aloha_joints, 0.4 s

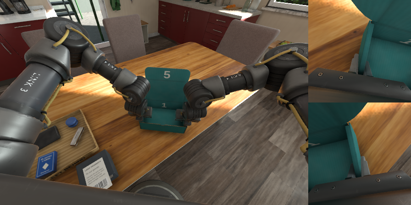R joints 97 12 -116 118 -71 -27 14, 494 -112 801, 39 0 -92, 0 -100 0, 9. L joints 103 9 -125 119 -61 -26 16, 495 114 801, 40 0 -92, 0 -100 0, 9. Torso joints 649. Base. Camera 124 9 1343, 66 8 -75, 11 -99 0
[1.803, 0.152, -2.188, 2.069, -1.067, -0.447, 0.281, 0.08, 1.694, 0.215, -2.018, 2.052, -1.237, -0.463, 0.247, 0.08, 0.649, 0.000, 0.000, 0.000]

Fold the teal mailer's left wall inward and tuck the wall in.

[1.795, 0.154, -2.188, 2.042, -1.058, -0.431, 0.261, 0.00, 1.687, 0.220, -2.017, 2.035, -1.224, -0.462, 0.217, 0.00, 0.649, -0.047, 0.000, 0.000]
